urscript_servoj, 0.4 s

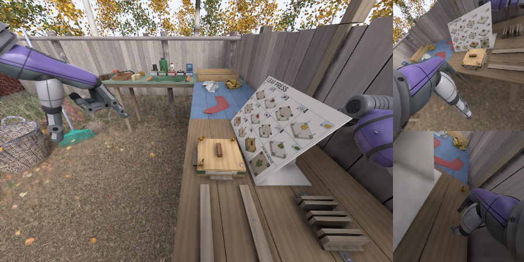R joints 86 48 -20 61 46 -73 1, 644 -494 58, 0 0 -100, 98 -20 0, 27, tips 15 18 124, 15 77 126, 6 43 75, -10 40 66. L joints 104 59 -27 120 98 -100 14, 424 207 270, 0 0 -100, -72 69 0, 72, tips 15 13 123, 15 -106 124, 6 -44 74, -10 -40 66. Torso joints 354. Base. Head 0 35. Camera 195 0 411, 82 0 -57, 0 -100 0
servoj([1.4966, 0.8406, -0.3497, 1.0611, 0.8055, -1.2777, 0.0215]) # right
rq_move(182) # right
set_thumb([0.015, 0.018, 0.124]) # right
set_index([0.015, 0.077, 0.126]) # right
set_middle([0.006, 0.043, 0.075]) # right
set_ring([-0.010, 0.040, 0.066]) # right
servoj([1.8232, 1.0303, -0.4646, 2.0933, 1.7054, -1.7482, 0.2523]) # left
rq_move(63) # left
set_thumb([0.015, 0.013, 0.123]) # left
set_index([0.015, -0.106, 0.124]) # left
set_middle([0.006, -0.044, 0.074]) # left
set_ring([-0.010, -0.040, 0.066]) # left
set_torso([0.354])
set_base([0.000, 0.000, 0.0000])
set_head([-0.0014, 0.6109])

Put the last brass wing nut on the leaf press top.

rq_move(181) # right
set_index([0.014, 0.076, 0.125]) # right
servoj([1.8241, 1.0294, -0.4657, 2.0927, 1.7046, -1.7493, 0.2523]) # left
set_middle([0.006, -0.043, 0.075]) # left
set_base([-0.004, -0.064, 0.1103])
set_head([-0.0002, 0.6109])
